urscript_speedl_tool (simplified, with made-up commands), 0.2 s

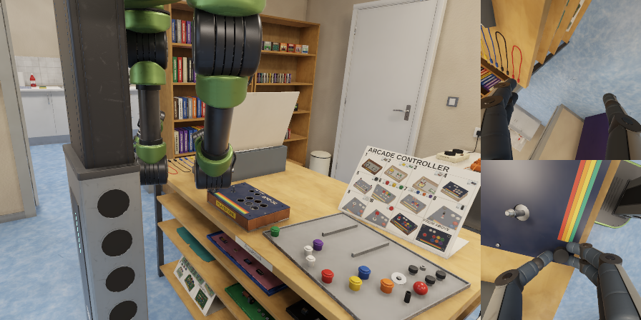R -91 492 1195, 0 100 -2, -55 -2 -83, 19, tips 0 -20 144, 12 17 146, -12 16 145. L -425 425 1325, -17 83 53, -50 39 -78, 126, tips 0 75 145, 12 -74 147, -12 -74 147. Base. Camera 1366, 1 29 96, 100 -4 0

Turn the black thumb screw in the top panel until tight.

right: speedl(in_tool([-0.002, 0.000, -0.004, 0.02, -0.01, -1.02]), a=5)
right: rq_move(229)
right: set_thumb([0.000, 0.026, -0.006])
right: set_index([0.000, -0.024, -0.009])
right: set_middle([0.000, -0.019, -0.005])
left: speedl(in_tool([0.000, 0.000, 0.000, 0.00, 0.00, 0.00]), a=5)
left: rq_move(0)
left: set_thumb([0.000, 0.000, 0.000])
left: set_index([0.000, 0.000, 0.000])
left: set_middle([0.000, 0.000, 0.000])
set_base([0.000, 0.000, 0.00])
